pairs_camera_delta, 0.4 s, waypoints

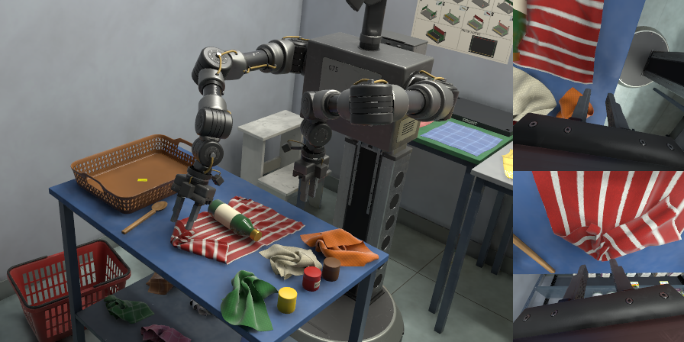R -205 139 1596, -35 93 14, 84 38 -40, 41. L 152 71 1715, -7 88 47, 68 -30 66, 28. Base. Camera 947, 7 -88 -47

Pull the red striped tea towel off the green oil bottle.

R: position x=+9 y=-21 z=+14 rotation rx=+3.5 ry=-7.3 rz=-3.2 grip=+39 | L: position x=+0 y=+0 z=+0 rotation rx=+0.3 ry=-0.5 rz=+0.3 | base forward=+0 left=+0 turn_left=+0.0
